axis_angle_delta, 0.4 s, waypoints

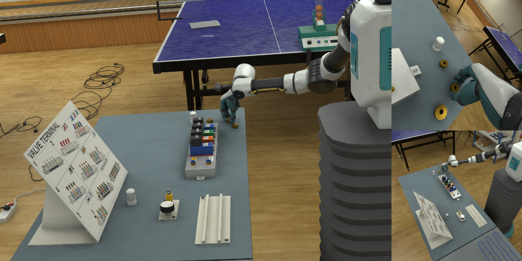R 423 -675 15, 0 1 -100, 50 -86 0, 18, tips 15 30 124, 24 63 126, 6 62 125, -10 40 64, -21 39 57. Base. Camera 353 1420 795, 9 -93 -36, -99 -6 -9

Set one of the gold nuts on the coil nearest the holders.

position: 0.0 0.0 2.3; gripper: 0.3; thumb: 0.3 2.1 -0.7; index: -0.2 -1.4 -0.4; middle: 0.0 -1.1 -0.4; ring: 0.0 0.0 -0.4; little: 0.1 0.1 -0.2
base: 0.0 0.0 0.0
